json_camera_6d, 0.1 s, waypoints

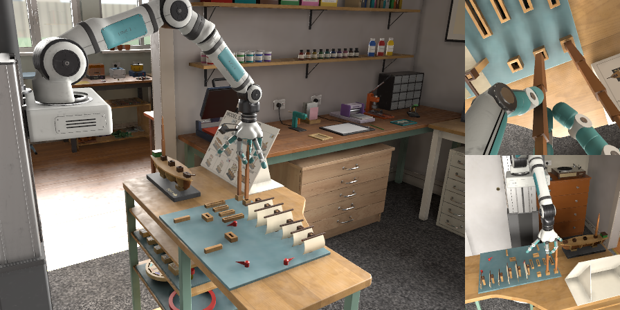R 57 18 1576, -2 95 32, 70 -21 68, 11, tips 0 -12 147, 112 -37 130, 11 15 146, -5 8 147, -112 -36 130. Base. Camera 703, 2 -95 -31
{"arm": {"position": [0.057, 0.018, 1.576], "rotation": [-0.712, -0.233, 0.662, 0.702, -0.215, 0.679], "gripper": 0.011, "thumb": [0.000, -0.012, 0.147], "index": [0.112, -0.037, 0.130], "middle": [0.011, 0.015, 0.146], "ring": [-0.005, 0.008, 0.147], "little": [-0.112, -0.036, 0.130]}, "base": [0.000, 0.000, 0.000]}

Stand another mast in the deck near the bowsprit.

{"arm": {"position": [0.055, -0.005, 1.570], "rotation": [-0.706, -0.229, 0.670, 0.708, -0.210, 0.674], "gripper": 0.000, "thumb": [0.000, -0.008, 0.145], "index": [0.112, -0.036, 0.130], "middle": [0.011, 0.014, 0.146], "ring": [-0.004, 0.005, 0.145], "little": [-0.112, -0.036, 0.130]}, "base": [0.000, 0.000, 0.000]}
